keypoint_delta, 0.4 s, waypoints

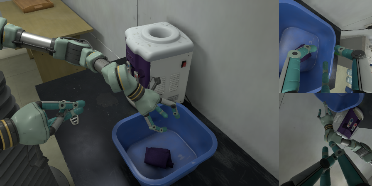R -154 392 386, 71 25 66, -68 0 73, 26, tips 0 34 130, 13 12 155, -10 5 154. L 104 583 525, 70 71 -10, 70 -71 -10, 55, tips 0 36 147, 31 -18 147, -31 -18 146. Camera 833, 0 66 76, 100 0 0

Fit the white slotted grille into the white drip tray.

R499499500504500497498500504i500500500m495503501 L492497503502499505495504503t500500500i500500500m499500500
